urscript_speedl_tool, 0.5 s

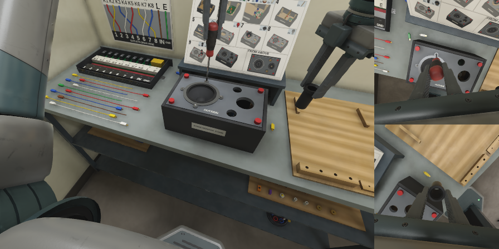R 344 286 370, 0 100 0, 19 0 -98, 41. L 76 214 544, 0 100 0, 100 0 7, 28. Base. Camera 1322, 0 77 64, 100 0 0

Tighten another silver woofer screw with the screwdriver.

speedl(in_tool([0.000, 0.000, 0.000, 0.00, 0.00, 0.00]), a=5) # right
rq_move(194) # right
speedl(in_tool([-0.001, 0.002, -0.002, -0.01, -0.01, 1.99]), a=5) # left
rq_move(218) # left
set_base([0.000, 0.000, 0.000])
